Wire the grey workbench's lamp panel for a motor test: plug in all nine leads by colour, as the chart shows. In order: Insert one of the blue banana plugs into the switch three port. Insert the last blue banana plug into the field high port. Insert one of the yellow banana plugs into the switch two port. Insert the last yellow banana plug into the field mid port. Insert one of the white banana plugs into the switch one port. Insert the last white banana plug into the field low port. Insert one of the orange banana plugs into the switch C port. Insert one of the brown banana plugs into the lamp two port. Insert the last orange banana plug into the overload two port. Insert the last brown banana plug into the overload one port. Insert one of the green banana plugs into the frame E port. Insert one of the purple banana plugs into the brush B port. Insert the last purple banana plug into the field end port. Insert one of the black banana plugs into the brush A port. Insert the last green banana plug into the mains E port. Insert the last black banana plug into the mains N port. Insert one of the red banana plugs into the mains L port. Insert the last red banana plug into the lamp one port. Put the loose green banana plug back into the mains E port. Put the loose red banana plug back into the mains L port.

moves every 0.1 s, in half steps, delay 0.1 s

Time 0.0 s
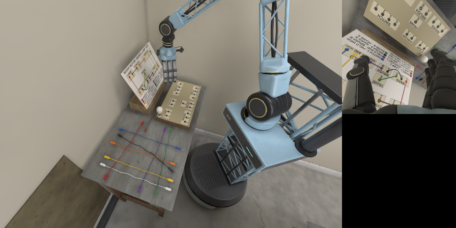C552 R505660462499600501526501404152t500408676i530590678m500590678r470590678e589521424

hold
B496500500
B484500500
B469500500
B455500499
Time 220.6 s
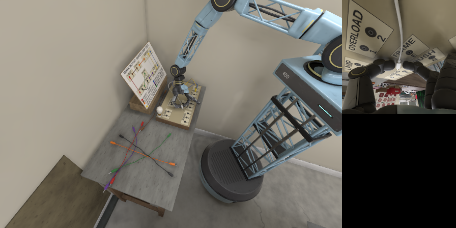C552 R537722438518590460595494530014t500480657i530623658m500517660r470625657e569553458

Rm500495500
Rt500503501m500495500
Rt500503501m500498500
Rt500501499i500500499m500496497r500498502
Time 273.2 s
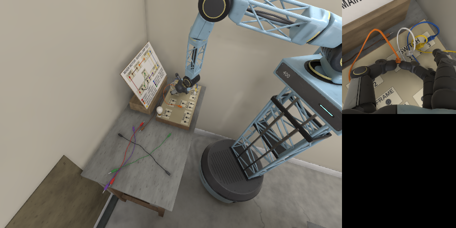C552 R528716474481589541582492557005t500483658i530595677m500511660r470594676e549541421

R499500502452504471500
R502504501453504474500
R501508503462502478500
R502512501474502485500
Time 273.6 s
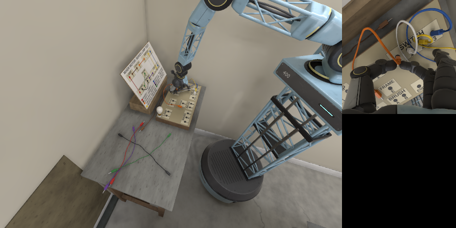C552 R529716474500599512582493557005t500483658i530595677m500511660r470594676e554541432

R500516500
R500514500495500497500
R500510500
hold
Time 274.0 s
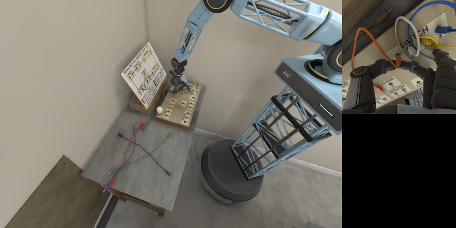C552 R529718474506600504582493557005t500483658i530595677m500511660r470594676e554543434

hold
hold
hold
R500504500t500508496i500503498m500487493r500503498
R500498500t500503498i500514492m500495496r500515492
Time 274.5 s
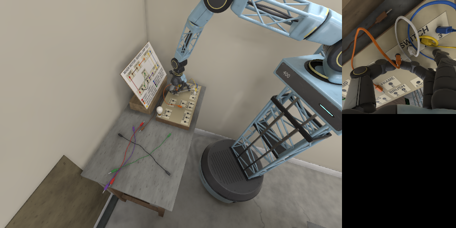C552 R529718474506600504582493557005t500483657i530595677m500511660r470594676e554543434

R498488504t500499500i500517491m500504499r500517491
R496476507t500497500i500522486m500507500r500522486
R493474510i500518487m500508500r500518487
R493484510t500497500i500513490r500513490
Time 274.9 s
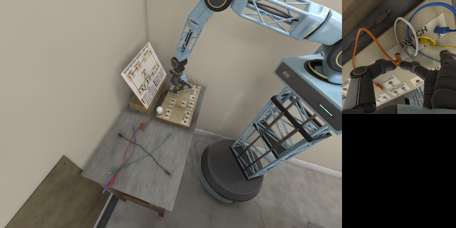C552 R528714475506600504582493557010t500482658i530615665m500515660r470615665e555540434

R496496504t500499500m500502500r500507494
hold
R500500500m500499500
hold
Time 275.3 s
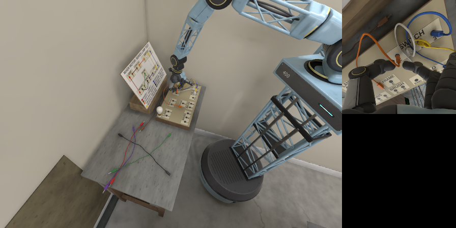C552 R528713476506600504582493557015t500480658i530625657m500518660r470624657e555540433

hold
Rt500504500m500497500
R500498500t500505500m500495500
hold
Rt500504500m500495500
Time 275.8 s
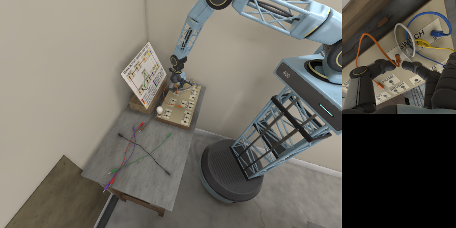C552 R528713476506600504582493557008t500483658i530625657m500515660r470625657e555540434

Rt500503500m500495500
Rt500503500m500495500
Rt500504500m500495500
Rt500502499m500496498r500499501
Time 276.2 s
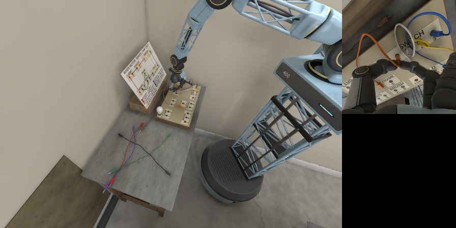C552 R528713476506600504582493557001t500486658i530625657m500510661r470625657e555540434

Rt500508495i500497503m500487492r500494505
Rt500513492i500493506m500479487r500493506
Rt500514491i500491507m500478485r500492506
Ri500490508r500492506
R501504498i500493505m500477485r500492506
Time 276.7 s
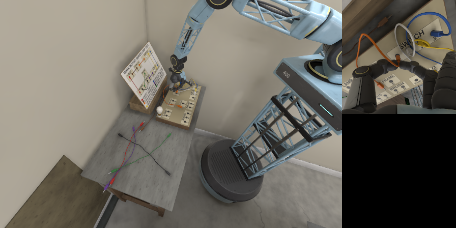C552 R528713476506600504582493557000t500486658i530615665m500510660r470617663e555540434

R500510500i500496502r500492505
R500514500t500514491i500498501r500492505
R502518501r500492505
R503522499i500503498r500492505
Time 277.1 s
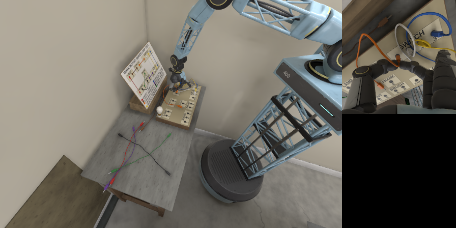C552 R527713476505600504582493557000t500487658i530604673m500510660r470607669e555541434

R503526499r500492505
R503528499r500492504
R503530499
R502524501
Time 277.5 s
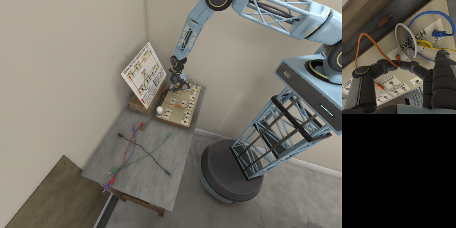C552 R527715475505600504582493557001t500486657i530604673m500510660r470598675e555542434

Rm500477486r500497501
hold
hold
hold
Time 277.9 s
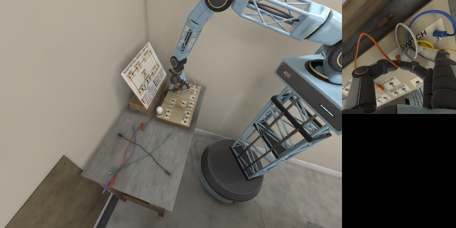C552 R527716475505600504582493557001t500487656i530604673m500511659r470594676e554542434

hold
R504520502t500512494i500505496m500479489r500503499
Rt500503498i500510493m500491495r500514493
R502516501t500493501i500517487m500505500r500519489
R502510501t500490502i500516488m500511501r500521487
R504500497500500500500t500488504i500511491m500513503r500518487
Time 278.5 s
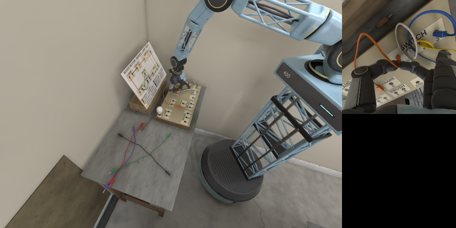C552 R527716475505600504582493557003t500485654i530612668m500511657r470609669e554543434

R507492490t500488505i500507494m500513504r500512491
R511482479t500489504i500506495m500504501r500507494
R514470473t500498501
R514456464500502500500t500501499m500498499
